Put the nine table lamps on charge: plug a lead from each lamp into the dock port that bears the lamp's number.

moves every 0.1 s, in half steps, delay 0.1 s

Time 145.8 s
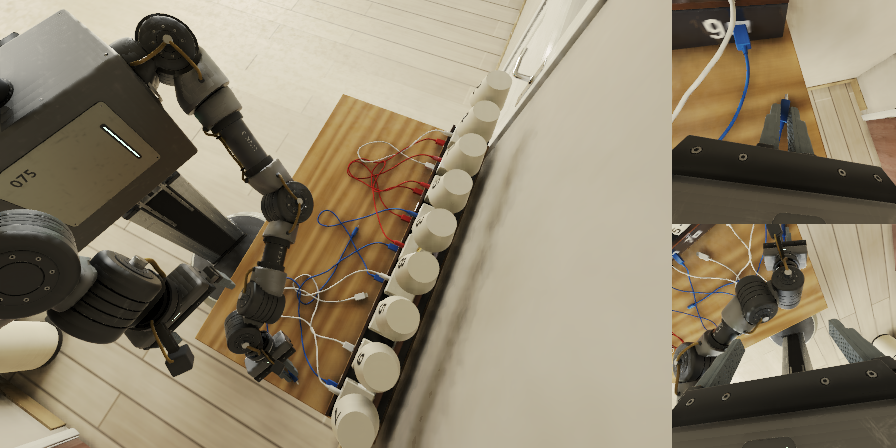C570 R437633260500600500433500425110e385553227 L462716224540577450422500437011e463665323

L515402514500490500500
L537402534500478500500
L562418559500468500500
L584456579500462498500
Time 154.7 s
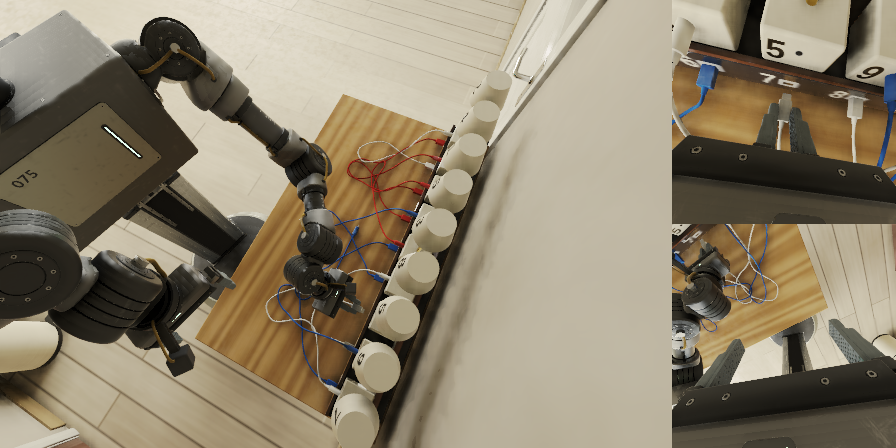C570 R437633260500600500433500425110e385553227 L504714267555579473455500411016e473676356

hold
hold
hold
hold
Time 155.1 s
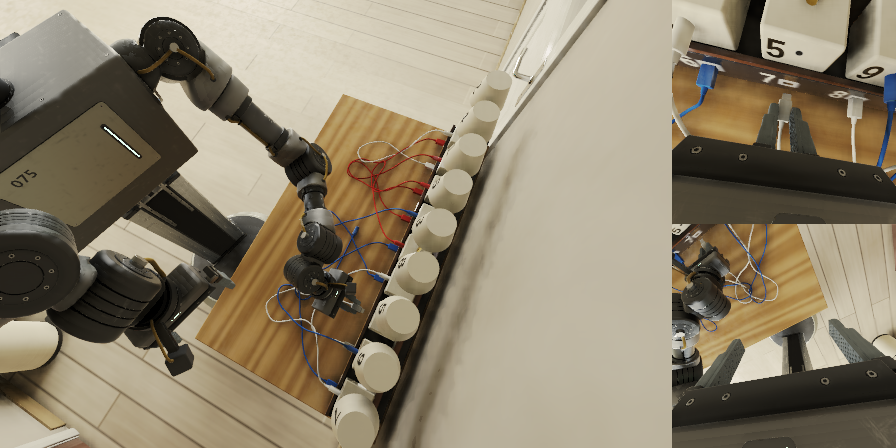C570 R437633260500600500433500425110e385553227 L504714267555579473456500410016e473676356

hold
L500500500
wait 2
L504500500
L506498499
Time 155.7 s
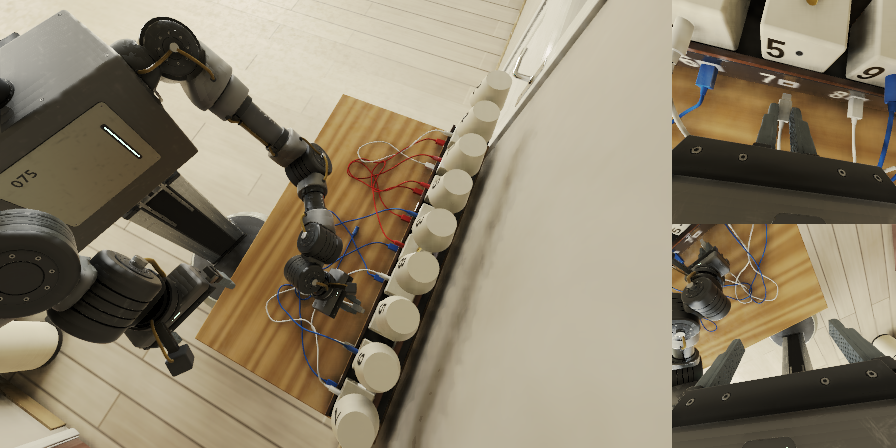C570 R437633260500600500433500425110e385553227 L504714267555579473456500410016e473676356

L510498497
L511498495
L511500495
L511500495
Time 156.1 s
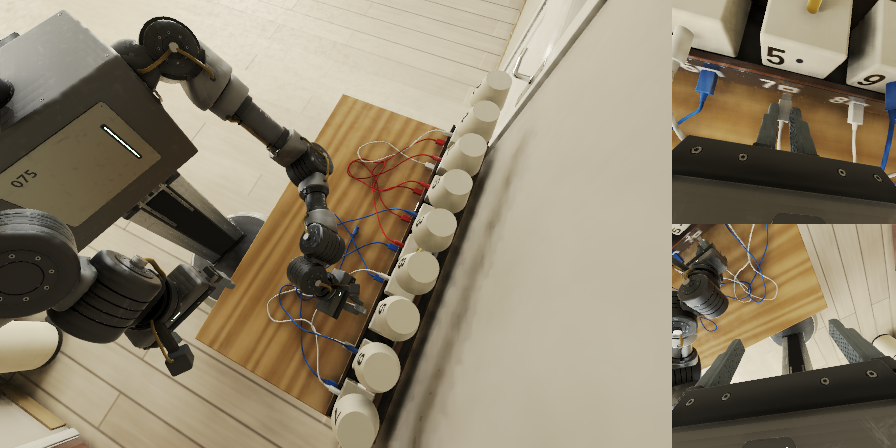C570 R437633260500600500433500425110e385553227 L506713267555579473456500410016e474675355

L510500497
L510498497
L509500495
L511500493
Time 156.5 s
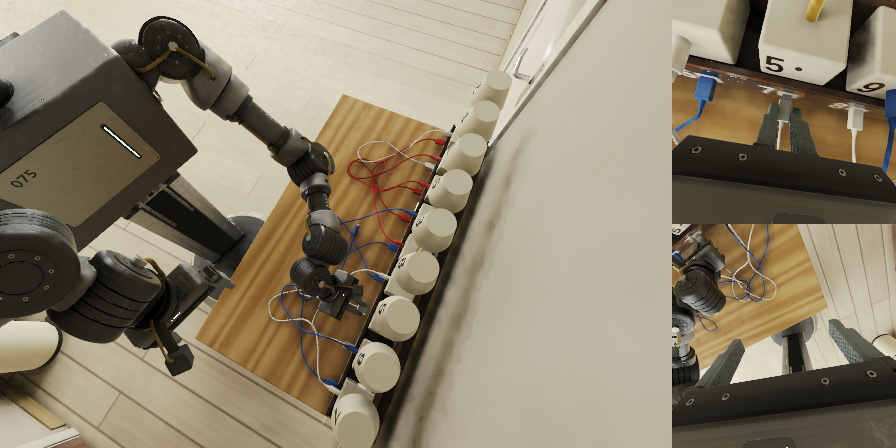C570 R437633260500600500433500425110e385553227 L508713266555579473455500410016e475673355

L513500493
L515500493
L517500494
L519500492498498498500
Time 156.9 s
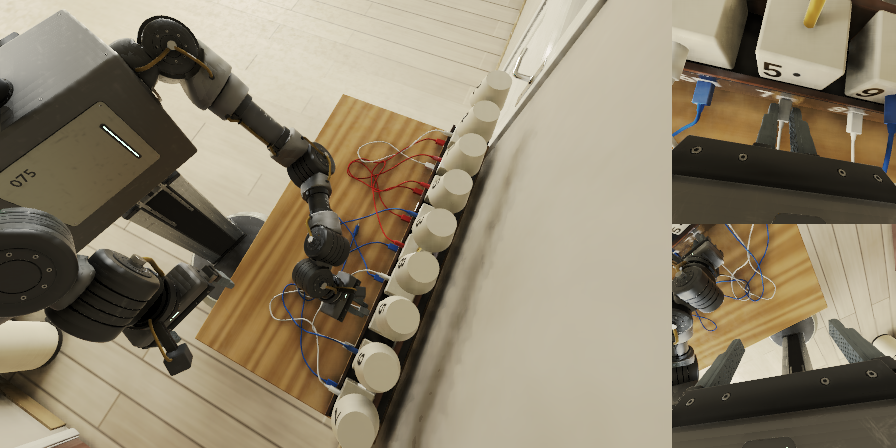C570 R436633260500600500433500425110e385553227 L509713265555579473455500410016e475673354

hold
L517500494
hold
hold
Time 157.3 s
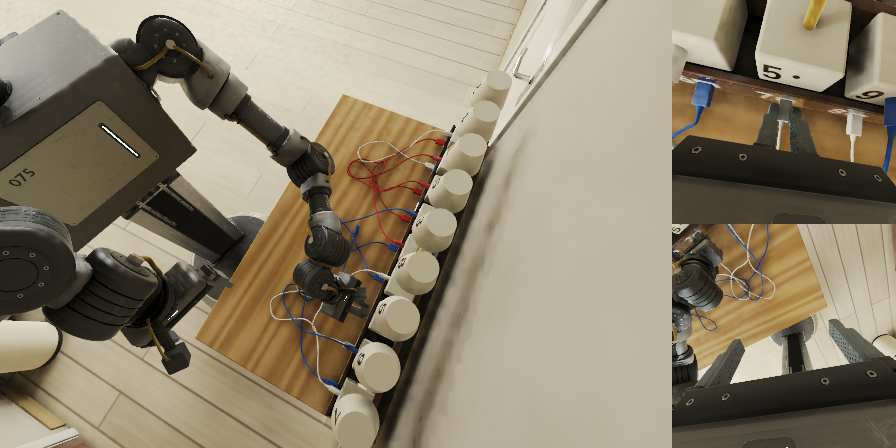C570 R436633260500600500433500425110e385553228 L509713265555580473456500410016e476672353

L508500497
L504500500498500498515
L502500500498500498511
hold
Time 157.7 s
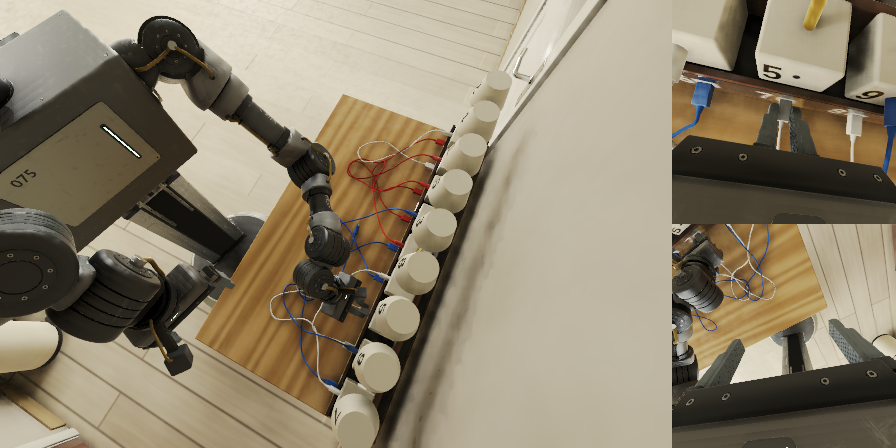C570 R437633260500600500433500425110e385553227 L509713265555579473456500410016e476672353

hold
L498496502
L487484505
L477470510
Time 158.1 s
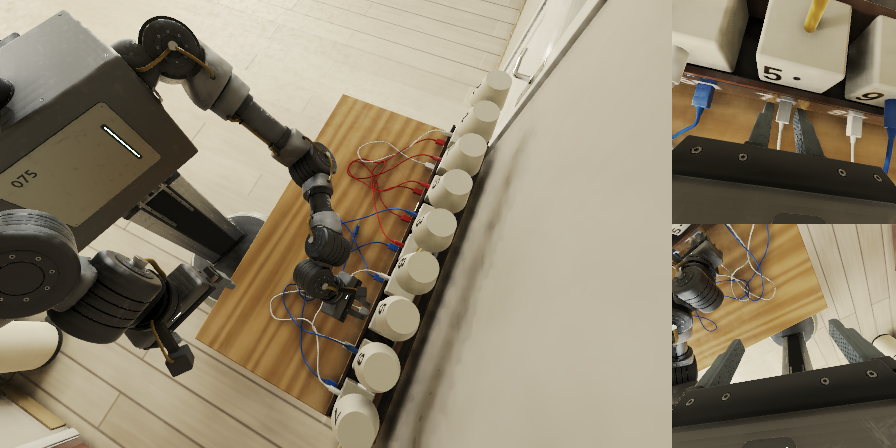C570 R437633260500600500433500425110e385553227 L510713265555579473456500410027e476672354

L462450516498500498500
L453434525497500492497
L448426533492498483500e466534523
L450428535488498475500e502508538
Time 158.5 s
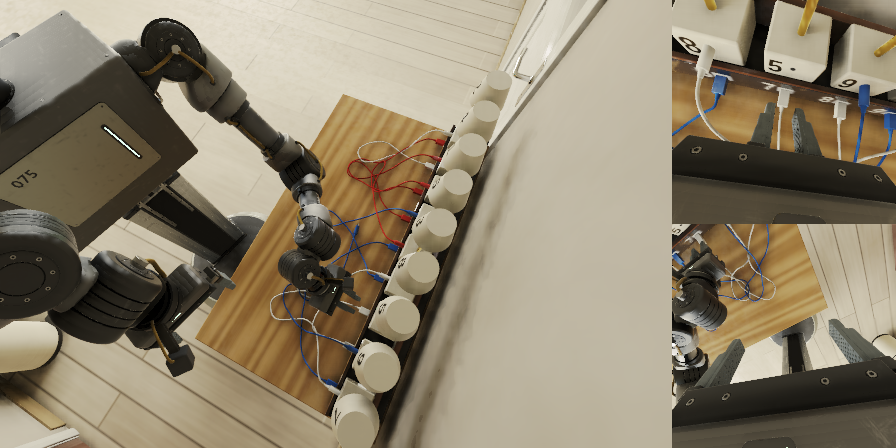C570 R437633260500600500433500425110e385553227 L502703269558576471456500410024e468679354

L454438534487500471500e536484542
L463448530487500471500e549472531
L473462523488500477500e540474518
L480474514492500483500
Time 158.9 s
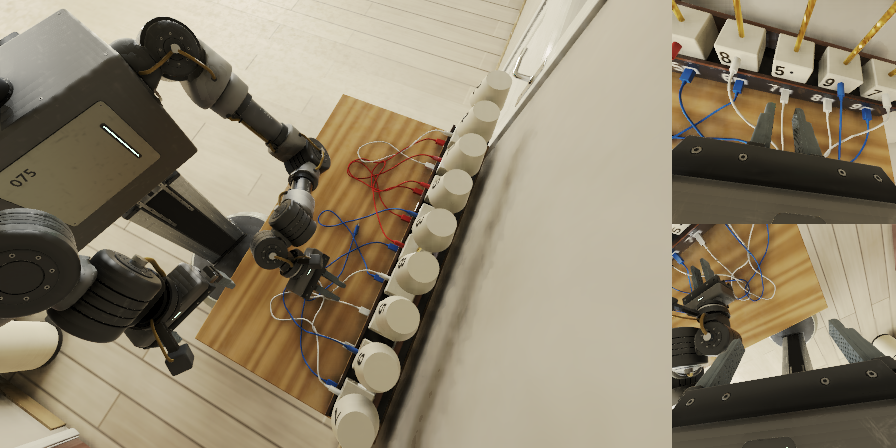C570 R437633260500600500433500425110e385553227 L493691275571561465456500410024e472678361

L489486507
hold
hold
hold
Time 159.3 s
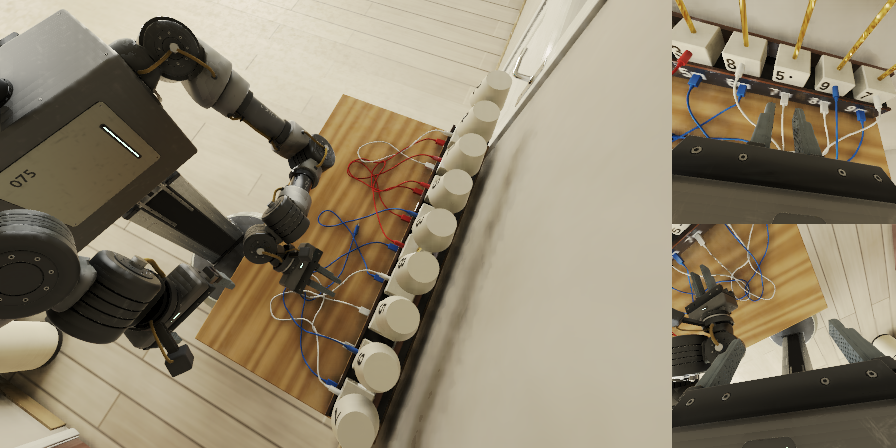C570 R437633260500600500433500425110e385553227 L492688277574556464456500410024e475675362

L500500498498500500500
L497498492496502500500
L494492481492506501500
L487490469487510505500
L484486456483514508500
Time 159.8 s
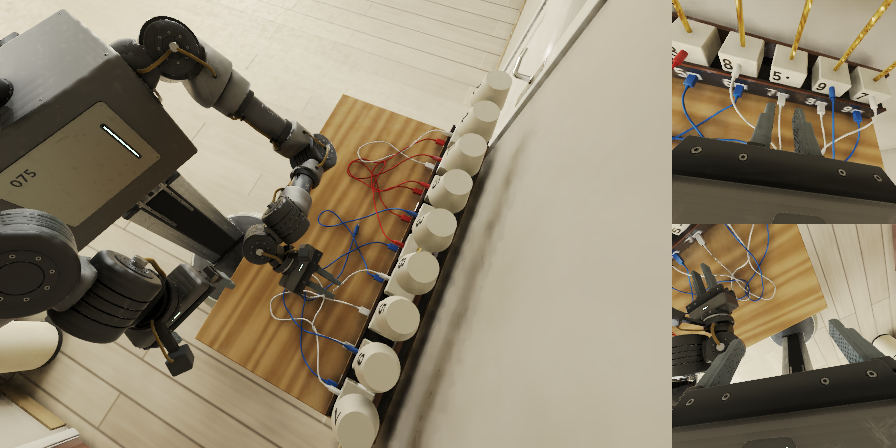C570 R437633260500600500433500425110e385553227 L491688275574555461454498411024e476674362

L479486450481516512500
L475486447478520516500
L469492449480522520500
L470496457483522526500e556420484
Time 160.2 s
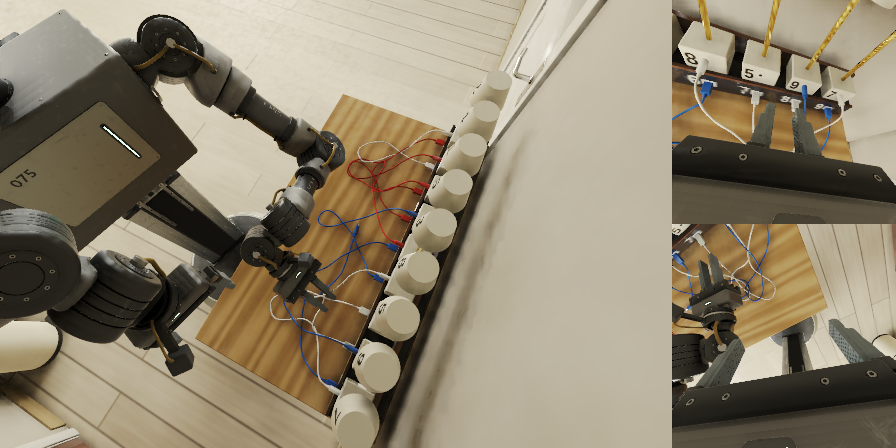C570 R437633260500600500433500425110e385553227 L487685266565554446446483418024e484666358

L473506471491518533500e552420485
L481514490496514538500e551406491
L493522511506508541500e555390496
L509528535514498544500e550384499
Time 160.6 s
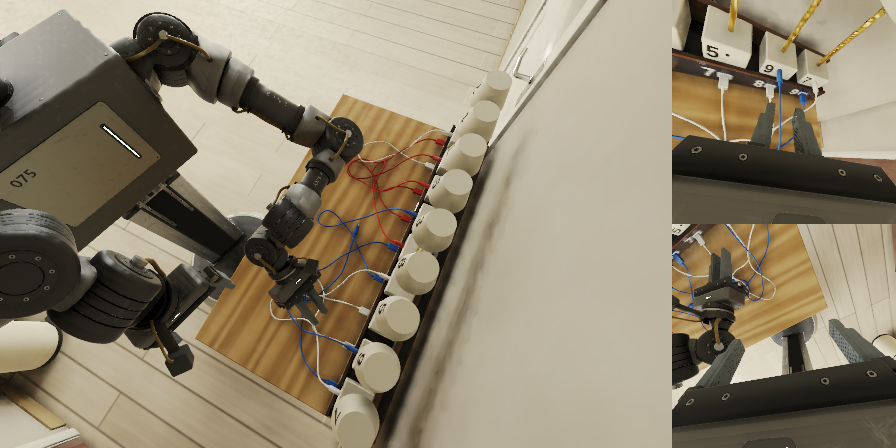C570 R437633260500600500433500425110e385553227 L482686259546560434442465427024e494648355

L524528559521488546500e544378506
L538526580528476545500e541378514
L550518600532464543500e532378519
L561510617534452540500e524380523
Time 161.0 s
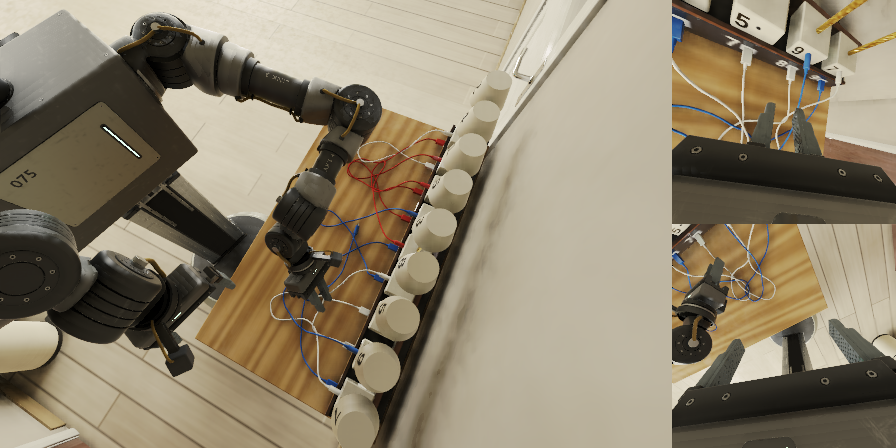C570 R437633260500600500433500425110e385553227 L485691269529578444459458419024e503626357

L564498625535446536500e515384528
L563488631533440531500e509390531
L559476631531436527500e504400539
L550470626530434525500e499416534
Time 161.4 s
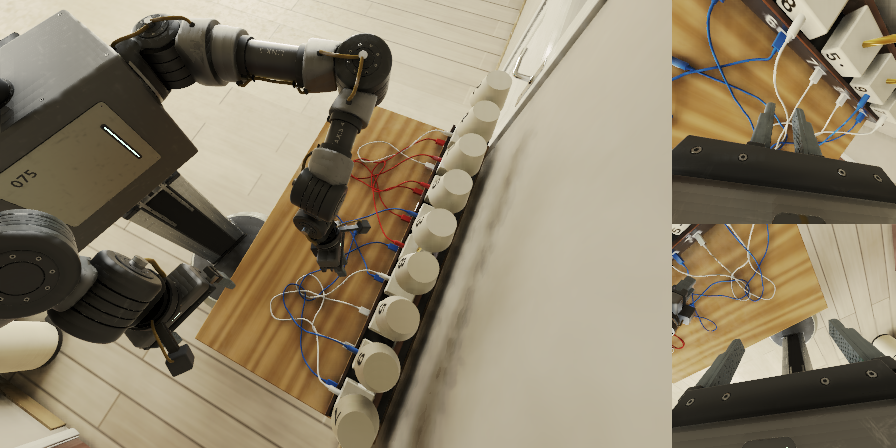C570 R437633260500600500433500425110e385553227 L497692293522593472499471404024e507604363

L539468614526438521500e495426532
L530468602522442516500e493436527
L522470585519450512500e493450525
L513474566515460508500e494462519
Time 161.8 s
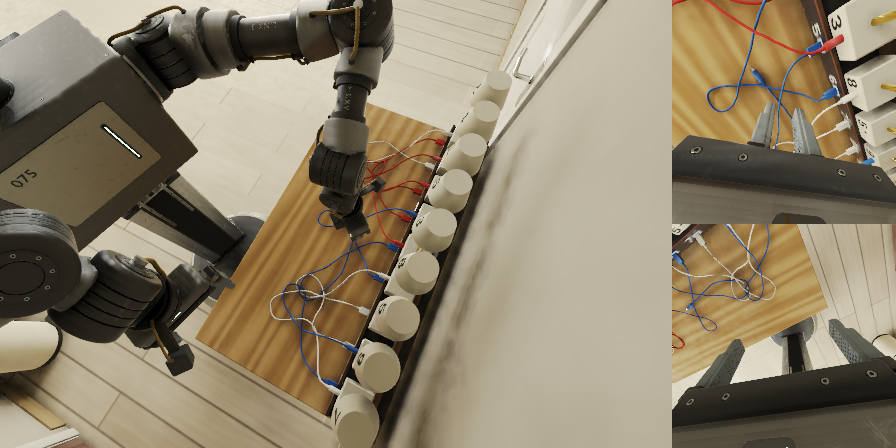C570 R437633260500600500433500425110e385553227 L505686316515599496543490410024e506588370

L509480547512472505500e495472514
L503488526508484505500e496480504
L501496512e498492500
L500498502
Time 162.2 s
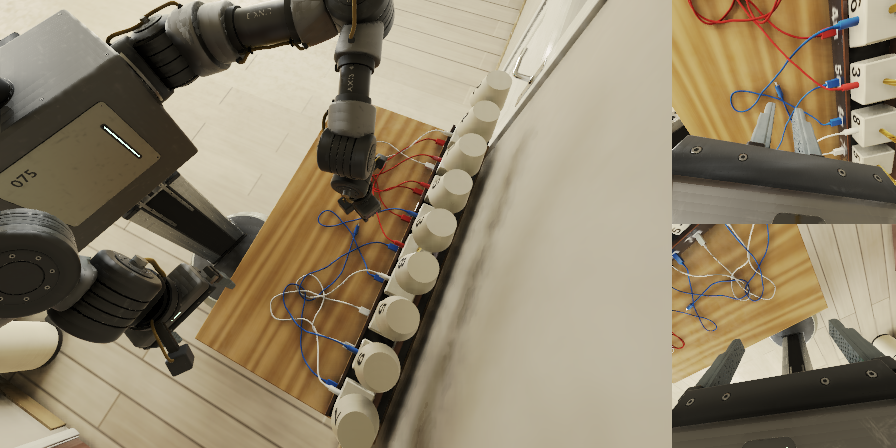C570 R437633260500600500433500425110e385553227 L507682326510599507561500421024e505582374

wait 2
L500500500
L500502500500498498500
L500506498503494494500
L498512496507486489500
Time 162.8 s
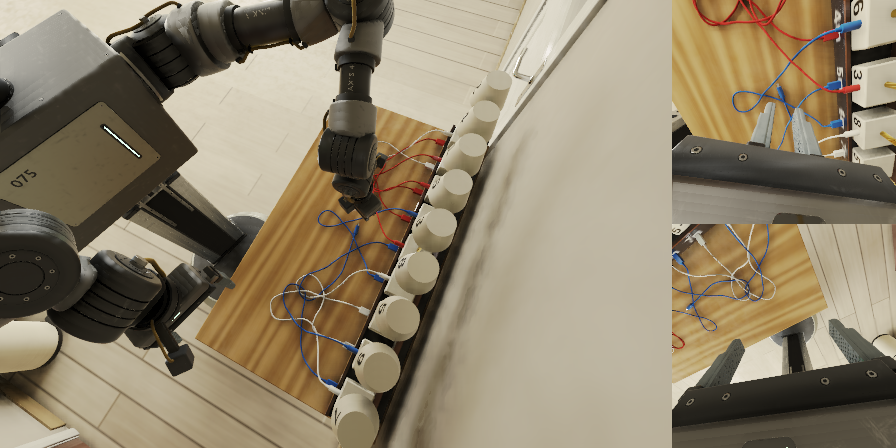C570 R437633260500600500433500425110e385553227 L508682326509599507562500421024e505582373

L497522492516478484500
L493532485522470478500
L492542481527466477500
L488552477528462477500e464538358
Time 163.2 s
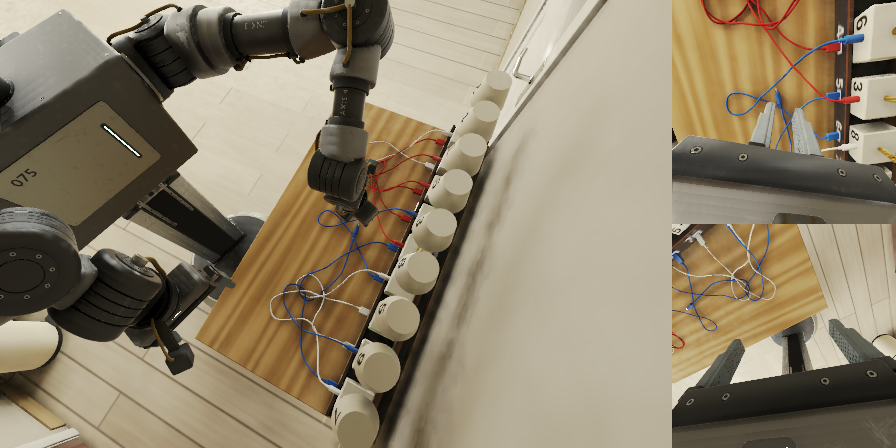C570 R437633260500600500433500425110e385553227 L507686325517597518572500430024e504584361

L486556476530460477500e449548348
L486558478532460477500e435556349
L487554485532464481500e433562373
L489552489530468485500e438576397
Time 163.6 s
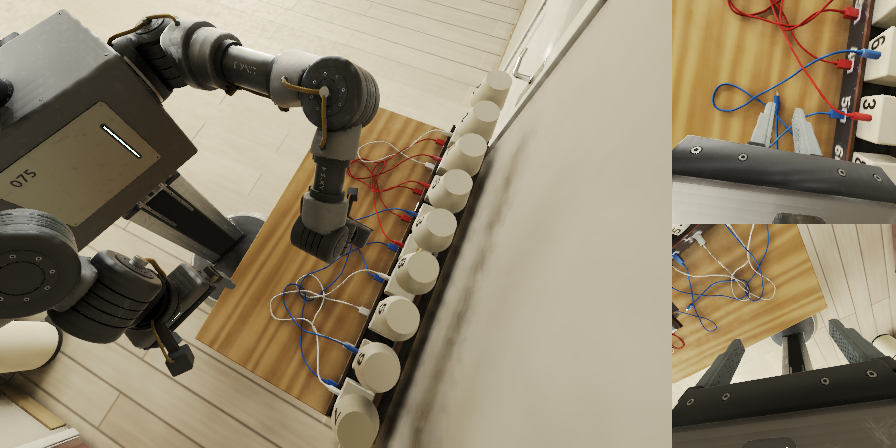C570 R437633260500600500433500425110e385553227 L505696320523587544588500452024e495593332

L493548493521476490500e453574431
L494540495513486493500e466558458
L498526500e484532482
Le494510495
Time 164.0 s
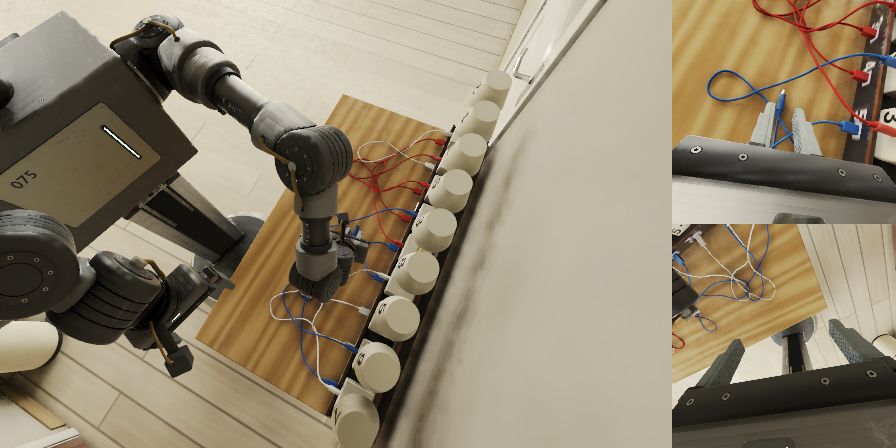C570 R437633259500600500433500425110e385553228 L503706319520577560595500468024e485607317

L500500502500500500500
L500500500
hold
hold
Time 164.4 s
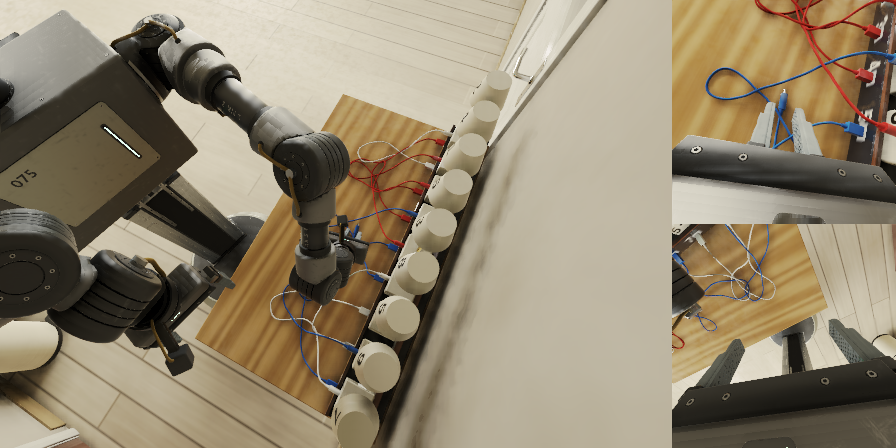C570 R437633260500600500433500425110e385553227 L503707319520576561595500469024e485609316

L506506519500500500497
L512512537500502500494
L515516548
L516520544
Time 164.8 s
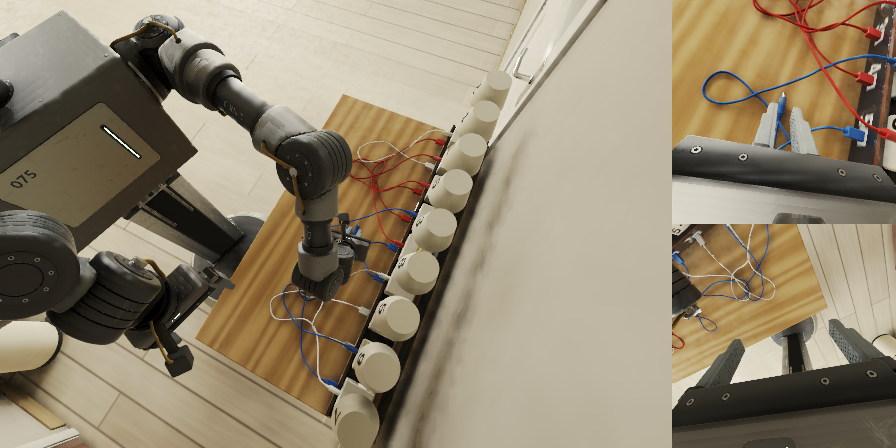C570 R437633259500600500433500425110e385553227 L504708322521576561595500468018e487609318

L509528529
L503536510
L497536494
L495528487
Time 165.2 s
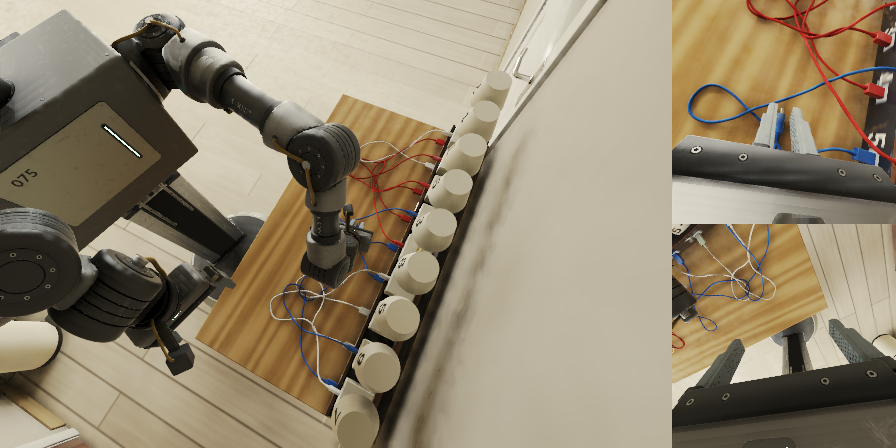C570 R437633260500600500433500425110e385553227 L506714328521576561595500468018e489612322

L495518487
L497510492
L498506496
hold
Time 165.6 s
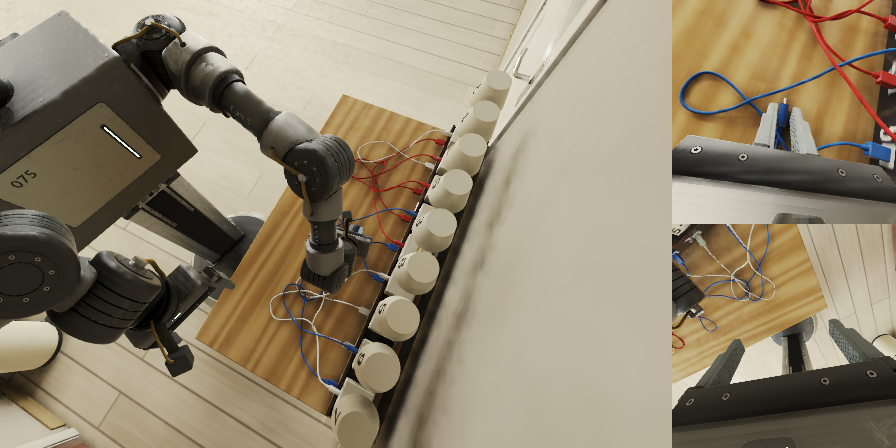C570 R437633260500600500433500425110e385553227 L506718326521576561595500468018e487617320

hold
L500500500500500500482
hold
hold
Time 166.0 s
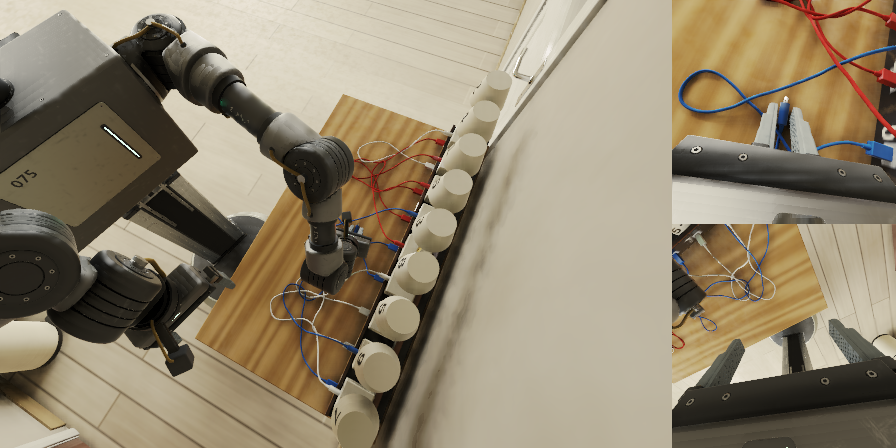C570 R437633260500600500433500425110e385553227 L505718326521576561595500468018e487617319

hold
hold
hold
L500476498500502500500
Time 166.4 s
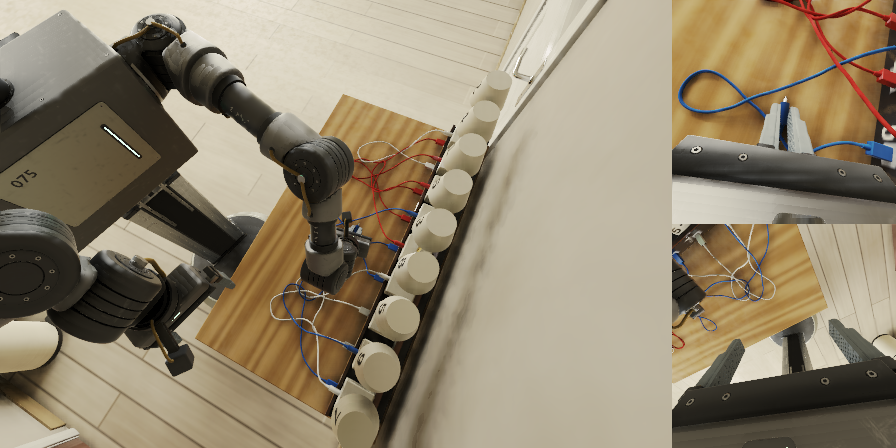C570 R437633260500600500433500425110e385553227 L506718326521576561595500468011e487617319

L499452494500506500500
L500426482498522500500e506426497
L501420472500538500500e497416490
L500426456500552500500
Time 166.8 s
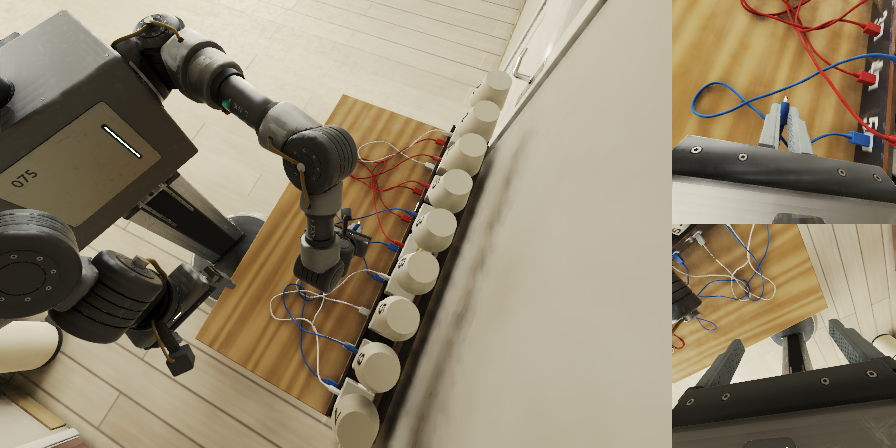C570 R437633260500600500433500425110e385553227 L506709323527577558591499459011e488610320

L496442443502558500500
L493460431502562500500
L494472425500562500500
L492480419500562500500
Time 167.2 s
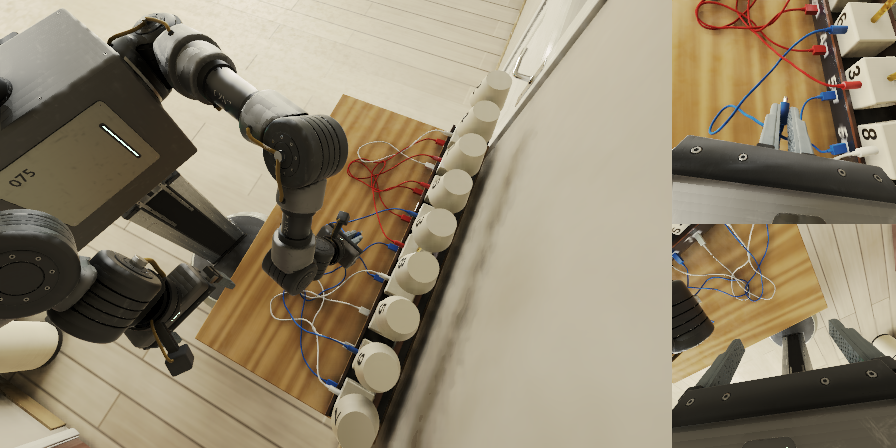C570 R437633260500600500433500425110e385553227 L505698312547577544568500427011e484597315

L488484416500562500500e465472470
L487488414500562500500e463476470
L487492412498562500500e476482481
L489494410498562500500e494498495
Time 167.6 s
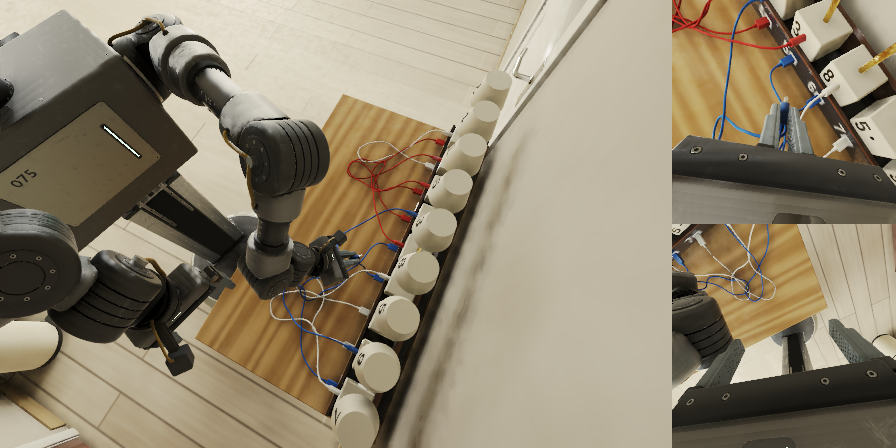C570 R437633260500600500433500425110e385553227 L503695295561577521532500405011e477591309

L493498413500562500500e515510512
L496504421500562500500e535528528
L502508426498562500500e552534545
L509514433498560500500e561544556
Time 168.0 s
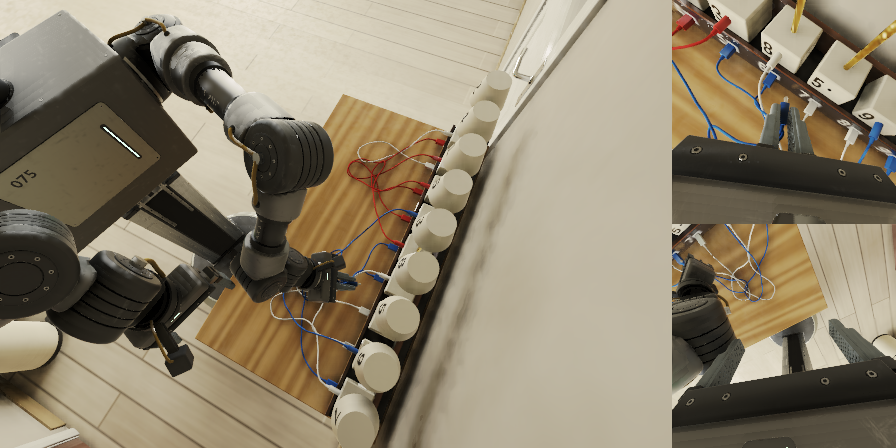C570 R437633260500600500433500425110e385553227 L502695278564577494490501401011e479593311

L518520440498556500500e562546563
L527524452498540500500e550544559
L530526467498524500500e538544544
L520520482e521530528
